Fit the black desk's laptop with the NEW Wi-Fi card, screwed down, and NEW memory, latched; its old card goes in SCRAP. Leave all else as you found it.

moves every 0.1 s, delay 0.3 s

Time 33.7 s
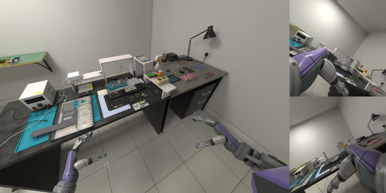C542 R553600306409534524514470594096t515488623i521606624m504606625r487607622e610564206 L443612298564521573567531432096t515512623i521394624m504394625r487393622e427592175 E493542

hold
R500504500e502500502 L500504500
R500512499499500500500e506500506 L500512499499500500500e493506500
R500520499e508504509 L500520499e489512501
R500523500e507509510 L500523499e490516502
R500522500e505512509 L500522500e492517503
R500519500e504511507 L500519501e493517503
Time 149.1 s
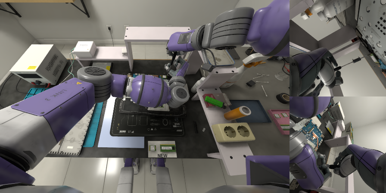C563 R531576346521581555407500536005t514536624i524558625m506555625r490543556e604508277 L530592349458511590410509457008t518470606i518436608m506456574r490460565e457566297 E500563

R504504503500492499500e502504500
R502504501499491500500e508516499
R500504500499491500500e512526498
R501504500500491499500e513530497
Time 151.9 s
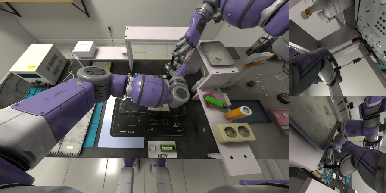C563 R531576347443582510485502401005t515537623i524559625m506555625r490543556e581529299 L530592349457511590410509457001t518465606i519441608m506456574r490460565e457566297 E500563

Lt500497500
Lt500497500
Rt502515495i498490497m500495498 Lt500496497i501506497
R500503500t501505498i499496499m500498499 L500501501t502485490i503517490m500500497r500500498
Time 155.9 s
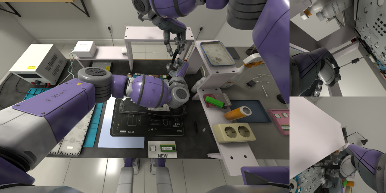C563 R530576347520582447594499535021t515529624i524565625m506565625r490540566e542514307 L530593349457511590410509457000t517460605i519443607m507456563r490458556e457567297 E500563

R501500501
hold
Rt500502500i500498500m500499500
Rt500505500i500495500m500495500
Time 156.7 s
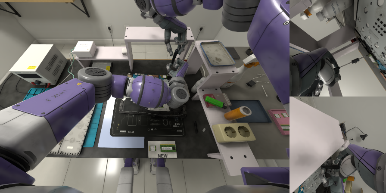C563 R530576347517583447596499529017t515531624i524563626m506563625r490540566e541515308 L530593349458511590410509457000t517460605i519443607m507456563r490458556e457567297 E500563

Rt502513495i499495498m500494497r500500497
Rt502515494i499493497m500493496
Rt501515495i499493498m499493497r500500497
Ri498492497m499492497r500500497 L500501500
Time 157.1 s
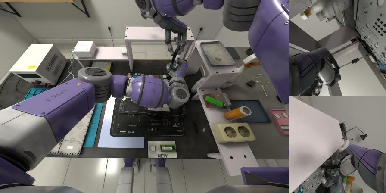C563 R530576347517583447596499529011t515534624i523560625m506560625r490540566e542515308 L530593349458511590410509457000t517460605i519443607m507455563r490457556e457567297 E500563

Rr500500497
Rt502515495r500500497
Rt502516494r500501497
Ri499492497
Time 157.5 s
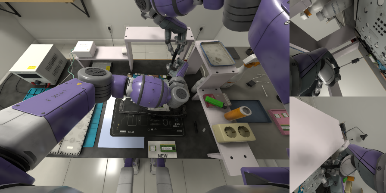C563 R530576347517583447596499529008t515536623i524559625m506559625r490540562e542515308 L530593349458511590410509457000t517460605i519443607m507455563r490457556e457567297 E500563

Rt502517494m500492496r500501498
Ri499491497r500501498
hold
Rt502518493r500501499 Lt506478484i506523482
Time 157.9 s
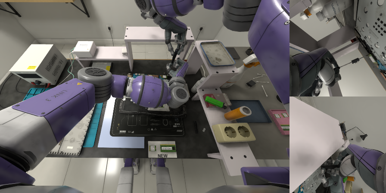C563 R530576347517583447596499529008t515536624i523559625m506559625r490541558e542515308 L530593349458511590410509457000t517460605i519443607m507455563r490457556e457567297 E500563

R500501500 Lt502490494i502511494
R500502500t502519493i498491497m499491496 Lt500501500i500501500
R500503500 Lt500501500i500499500
R500503500500499500500 Lt500502500i500498500
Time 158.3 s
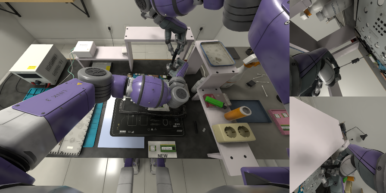C563 R530576347517583447596499529007t515536624i524559625m506559625r490542556e542515308 L530593349458511590410509457000t517460605i519443607m507455563r490457556e457567297 E500563

R499503500500492500500i498490497 Lt500502500i500498500
R498503499499482500500e507488499 Lt500505500i499496500m500500501
R497503497499469500500 L500498501t500507501i499494499m500501505r500502504
R497503496500459499500e518475495 L500496500t501505501m500502507r500501505
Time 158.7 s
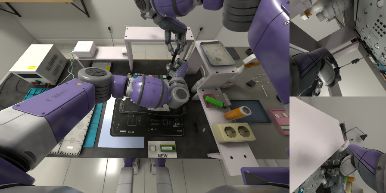C563 R530577347518583447595499531007t514537623i524559625m505559625r490543556e542515308 L530593349458511590410509457000t516462605i518441608m507455563r490457556e457567297 E500563

R497503495500454499500e524473492 Lt501503501i500499500m500502508r500501505
R498504494499452500500e533482492 L500498500m500500506r500501505
R498504494498452500500e539488491 Lr500501505
R499503494499453499500 Lm500499502r500501504
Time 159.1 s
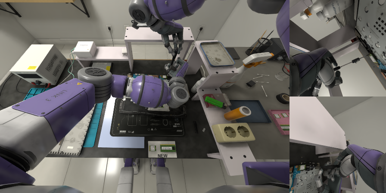C563 R530577347542583463569497572007t515537623i523559625m505559625r490543556e547507306 L530592349457511590410509457008t517469606i518435607m507457569r490458560e457567297 E500563

R500504494499452499500
R502504494499452500500e555503482
R503504494498451500500e565516477
R504504494499452499500e568520470
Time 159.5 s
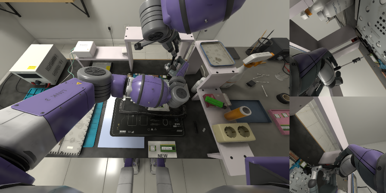C563 R530577346558581499506497600007t515537623i523559625m505559625r490543556e561500302 L530592349458511590410509457008t517470607i518436608m507456573r490459566e457567297 E500563

R504504495499453499500t501518493i498489496e562521464
R505504495499452499500e556522459
R506505496499453499500e542514462
R505505497499455499500e523491471
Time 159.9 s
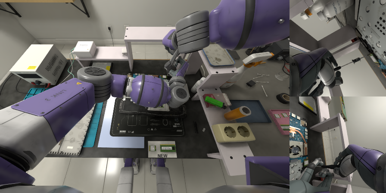C563 R530576346549581533446498584007t515537623i523559625m505558625r490543556e586504292 L530592349458511590410509457008t517470607i518436608m507456574r490459566e457567297 E500563

R504504499499465500500e504477485
R503504501499480501500e496479495
R502504501499489500500e493484501 L500500501
R502504501499491500500e492487503
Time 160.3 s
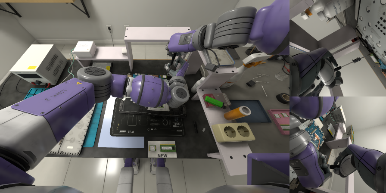C563 R531577345515581557403501524007t515537623i523559625m505558625r490543556e603507277 L530592349458511590410509457008t517470607i518436608m507456574r490459566e457566297 E500563

R503504502500492499500e498497501
R502504501500492499500e504510500
R501504501499492500500e510520498
R502504500499491500500
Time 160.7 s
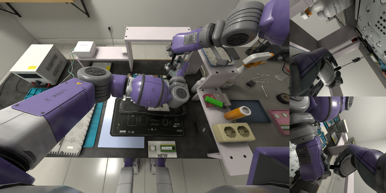C563 R531577346504581559400500506007t515537623i523559625m505558625r490543556e601499275 L530592349457511590410509457008t517470607i518436608m507456574r490459566e457567297 E500563

R503504500499491499500t500518493
R502504500500491499500
R501504500500492500500
R502504500499487500500
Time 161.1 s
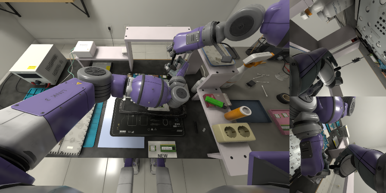C563 R531576346497581559400500494007t515537623i523559625m505558625r490543556e605506274 L530592349458511590410509457008t517470607i518436608m507456574r490459566e457567297 E500563

R504504501499476499500
R504504502499467499500
R504504503500461499500
R503504504500456499500e474513532
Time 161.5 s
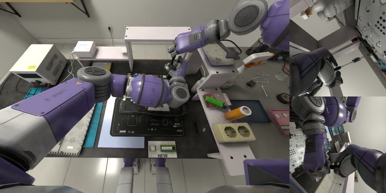C563 R532576346487581557403501476007t514537623i523559625m505558625r490543556e608514273 L530592349458511590410509457008t517470607i518436608m507456574r490459566e457567297 E500563

R502503505499453499500e463514539
R501503505499452499500e454519541
R500503504499459499500
R499503503499469499500
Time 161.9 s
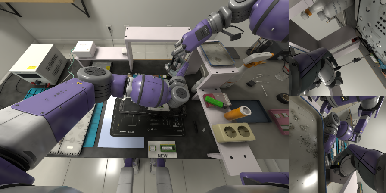C563 R532576346458581540434502425007t514537623i523559625m505558625r490543556e602523282 L530592349457511590410509457008t517470607i518436608m507456574r490459566e457567297 E500563

R499503501500482499500
hold
hold
hold
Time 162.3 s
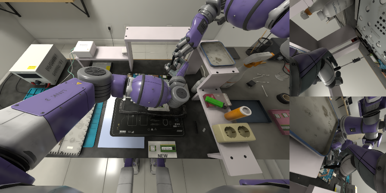C563 R532576347443582512481501402007t514537623i523559625m505558625r490543556e584528297 L530592349457511590410509456008t517470607i518436608m507456574r490459566e457567297 E500563

hold
R499503501 Lt500496500i500504500
R499503501 Lt500495500i500505500
R499503501500499500500 Li500505500
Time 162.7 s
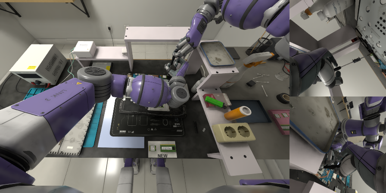C563 R532576347443582511484502401007t514537623i523559625m505558625r490543556e582528298 L530592349457511590410509457008t517470607i518436608m507456574r490459566e457567297 E500563

Li501505500
L500502500t500499500i501505500
L500503500t500499500i500501500
Rt499517493 Lt500498500
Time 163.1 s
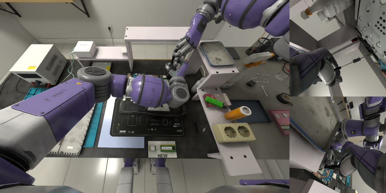C563 R532576347443582510484502401007t514537623i523559625m505558625r490543556e581528299 L530592349457511590410509457001t517465607i518441608m507456574r490459566e457567297 E500563

Lt500497500
Lt500497500
Lt501496497i501506497
Rt500513495i499492497m500494497 Lt503486489i504517489m500500498r500500498
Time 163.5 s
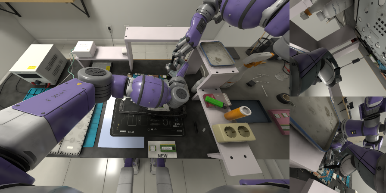C563 R532576347443582510485502401007t514537623i523559625m505558625r490543556e581528299 L530592349457511590410509457000t517463607i518442608m507456574r490459566e457567297 E500563

R500502500t500505499i500497499m500498499 L500501501t504477481i506524481m500500497r500500497
Rt500499500i500501500m500501500 L500502500t504474480i506526478m500500497
R500501500t500499500m500501500 Lt505474480i507526478m500500497r500500497
R499500500500502500500t500498500i499502500m500502500 Lt505474480i507527477m500500497r500500497
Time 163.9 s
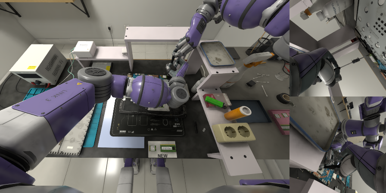C563 R532577347443582510485502401007t514536623i523559625m505558625r490543556e581528299 L530592349457511590410509456000t518462606i518443608m507456573r490459565e457567297 E500563

R499499499500511500500t500498500i500502500m500502500 Lm500500497
R500499497500522500500t500497500i500503500m500503500 Lm500500497r500499497
R500500496500535501500e545498467
R499500496500546501500t501497500i500502500m501502500r500498505e550495458 Lm500500497r500499497
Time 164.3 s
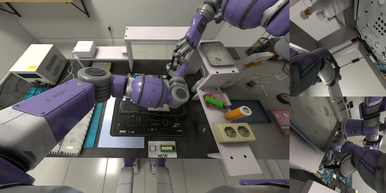C563 R532576347444582512481502402012t513534624i523561625m505560625r490543556e582528298 L530592349458511590410509457000t517460605i519444608m507456569r490459561e457567297 E500563

R498499495500552501500m501502500r500497506e547493454
R497499495501549501500t501498500r500498506e535492460 Lm500500497r500499498
R496499497501541502500r500500505e521489473
R496499498500531502500e512484483
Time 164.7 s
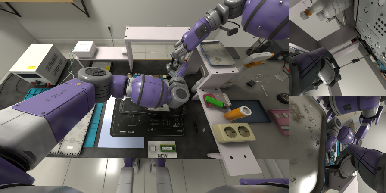C563 R532577346460582541431502428018t514531624i523564625m506563625r490541559e598527286 L530593349458511590410509457000t517460606i518443608m507456565r490458558e457567297 E500563

R497500499500526501500t501499501r500500503e505480492
R498500499500525501500
R497500499500524501500
R497500499500521501500
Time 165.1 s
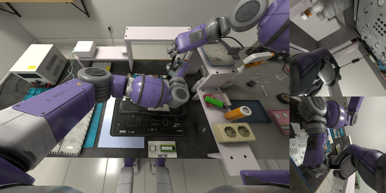C563 R532576346487581557403502476020t514530624i523564625m506565625r490540565e609522274 L530592349458511590410509457000t517460606i518443608m507456563r490457556e457567297 E500563

R498500500500519501500e497494503
R498500501500520501500
R498500501500522500500
R497500501500530500500
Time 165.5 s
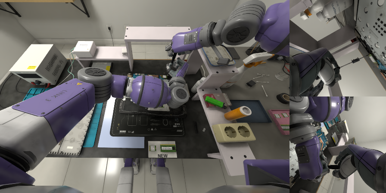C563 R531576345506581558400501510021t515529625i523564625m506565625r490540566e608515273 L530592349458511590410509457000t517460606i518443608m507456563r490457556e457567297 E500563

R496500502501540501500
R496499504501546501500e466504538
R496499505501549501500e452498544
R496499505501552500500e445499544
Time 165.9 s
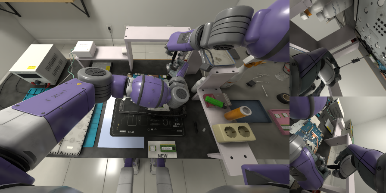C563 R531576345528581551412500548021t515529625i523564625m506565625r490540566e606517277 L530592349458511590410509457000t517460606i518443608m507456563r490457556e457567297 E500563

R497500505500552500500e443505538
R498501505500552500500e443505531
R499501504499551500500e444492523
R500500504499552500500e443480517
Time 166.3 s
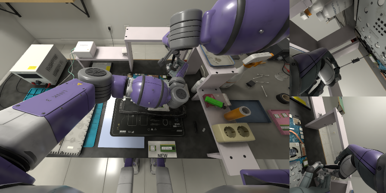C563 R530576346552582526458498591021t515529625i523564625m506565625r490540566e588519294 L530593349458511590410509457000t517460606i518443608m507456563r490457556e457567297 E500563

R501499505500553500500e444478512
R502499505500552500500e449484507
R503498506501551501500e459498504
R503500504501544501500e469508503
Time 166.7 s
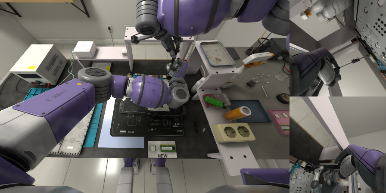C563 R530577346552582476543499590021t515529625i523564625m506565625r490540566e564516305 L530592349458511590410509457000t517460606i518443608m507456563r490457556e457567297 E500563

R503501502500534500500e473507502
R502499502500520500500
hold
R501500501500501500500e497498500
